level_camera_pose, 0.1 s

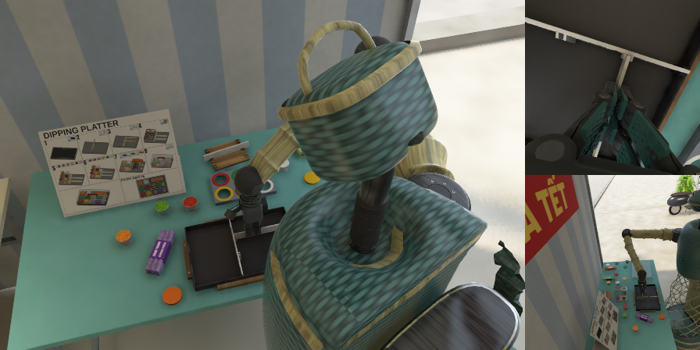R -69 1197 857, -1 100 -1, -24 0 97, 3. Base. Camera 2039, -2 74 67, 100 3 0
R483799464499600499476500597003 B500500500

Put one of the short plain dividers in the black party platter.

R483801464499600499477500597000
